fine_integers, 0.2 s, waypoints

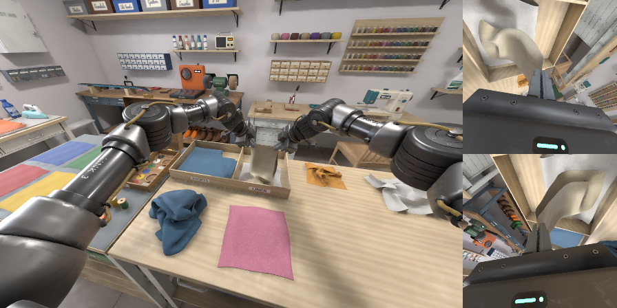R 780 -45 1065, 47 42 -78, -86 0 -52, 2. L 781 63 1064, 47 -43 -77, 86 0 52, 2. Base. Camera 136 20 1450, 80 19 -57, 23 -97 0
77963,-4506,106470,-18425,16307,-984,216,78072,6326,106408,18456,16256,948,221,0,0,0

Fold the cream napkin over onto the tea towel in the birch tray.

79087,-4536,105019,-18322,16006,-1458,35,79077,6362,105056,18320,15957,1359,0,-11,0,0
